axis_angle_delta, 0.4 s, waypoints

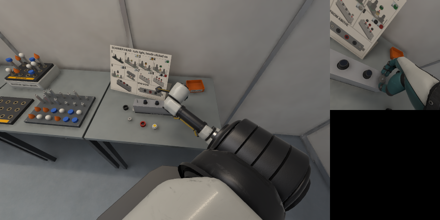R 392 -454 919, 1 0 -100, 56 -83 0, 28, tips 15 25 124, 24 68 125, 6 68 126, -10 40 66, -22 40 59. Base. Head -41 53. Camera 46 -54 1539, 45 -40 -80, -66 -75 0

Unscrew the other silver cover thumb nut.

position: 0.0 0.1 -0.3; rotation: 0.00 0.01 -1.00 42.2; gripper: 2.6; thumb: 0.0 -0.1 0.0; index: 0.0 0.0 0.0; middle: 0.0 0.0 0.0; ring: 0.0 0.0 0.0; little: 0.0 0.0 0.0
base: 0.0 0.0 0.0
